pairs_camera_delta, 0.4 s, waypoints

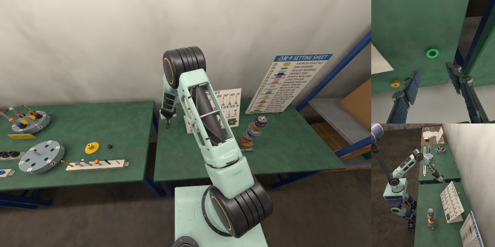R -134 -47 933, -15 9 99, -96 21 -16, 58. Base. Camera 805, 0 -63 -78

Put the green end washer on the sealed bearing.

position x=-11 y=+11 z=+46 rotation rx=+0.5 ry=-0.7 rz=+0.0 | base forward=+0 left=+0 turn_left=+0.0
